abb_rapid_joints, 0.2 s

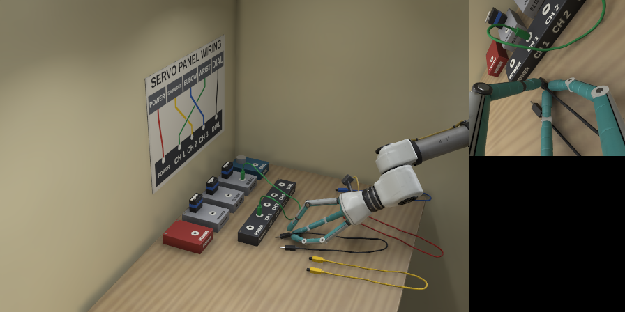R joints 82 111 -85 132 -137 26 51, 530 -436 779, 82 2 -57, -57 -1 -82, 10, tips 0 -16 200, 8 4 200, -7 4 200. Torso joints 170. Base. Camera 435 725 1587, 19 -87 -46, -98 -22 1
MoveAbsJ [82.2,111.1,-85.0,131.8,-136.7,25.9,51.0], vmax, fine, tool0;
g_MoveTo 9.5;
Set_thumb [0.0,-16.2,199.8];
Set_index [7.6,4.5,200.1];
Set_middle [-7.4,4.1,200.0];
Set_torso [169.6];
Set_base [0.0,0.0,0.0];

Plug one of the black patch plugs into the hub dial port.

g_MoveTo 7.3;
Set_thumb [0.0,-13.6,199.5];
Set_index [7.6,4.3,199.9];
Set_middle [-7.5,4.0,199.9];
Set_base [-0.1,0.0,0.0];
